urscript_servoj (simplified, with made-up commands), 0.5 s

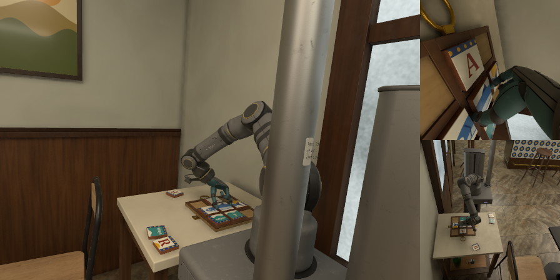R joints 31 58 41 88 112 -93 -69, 434 -118 26, -52 -2 -86, 4 -100 0, 36, tips 11 6 104, 13 71 105, 6 38 52. Torso joints 532. Base. Camera -251 393 405, 84 -52 -15, -52 -85 8
servoj([0.5409, 1.0206, 0.7206, 1.5360, 1.9499, -1.6306, -1.2085])
rq_move(142)
set_thumb([0.011, 0.006, 0.104])
set_index([0.013, 0.071, 0.105])
set_middle([0.006, 0.038, 0.052])
set_torso([0.532])
set_base([0.000, 0.000, 0.0000])

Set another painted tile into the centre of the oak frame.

servoj([0.5562, 0.9530, 0.7500, 1.5954, 1.9727, -1.6321, -1.1877])
rq_move(125)
set_thumb([0.011, 0.003, 0.104])
set_index([0.013, 0.074, 0.105])
set_middle([0.006, 0.037, 0.055])
set_base([0.000, 0.000, -0.0005])
